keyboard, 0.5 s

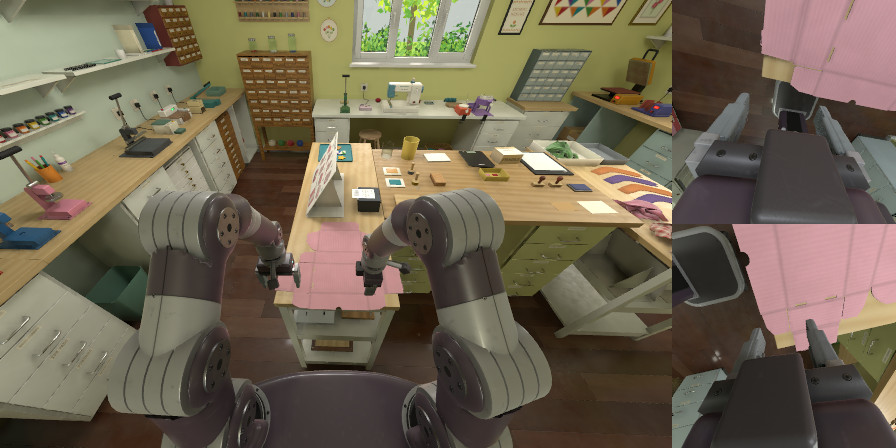R 105 641 389, 0 99 14, 1 -14 99, 60. L -173 632 383, 0 100 0, 100 0 0, 94. Base. Camera 767, 0 70 72, 100 0 0

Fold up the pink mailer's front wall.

R> a3 r1 s8 k1 e1
